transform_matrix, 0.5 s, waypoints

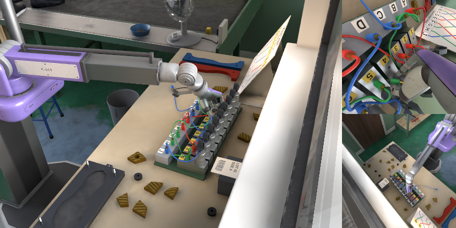R 869 192 79, 51 -32 -80, 10 95 -31, 8, tips 15 28 122, 15 67 123, 6 36 86, -9 31 79, -17 33 70. Base. Camera 1186 -884 962, -34 72 -61, 92 40 -4
matrix: -0.854 0.103 0.510 0.869 -0.076 0.945 -0.317 0.192 -0.515 -0.310 -0.799 0.079; gripper: 0.008; thumb: 0.015 0.028 0.122; index: 0.015 0.067 0.123; middle: 0.006 0.036 0.086; ring: -0.009 0.031 0.079; little: -0.017 0.033 0.070
base: 0.000 0.000 0.000

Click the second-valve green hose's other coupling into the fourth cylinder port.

matrix: -0.786 0.113 0.608 0.868 -0.101 0.946 -0.308 0.191 -0.610 -0.303 -0.732 0.079; ring: -0.009 0.032 0.079; little: -0.018 0.032 0.071
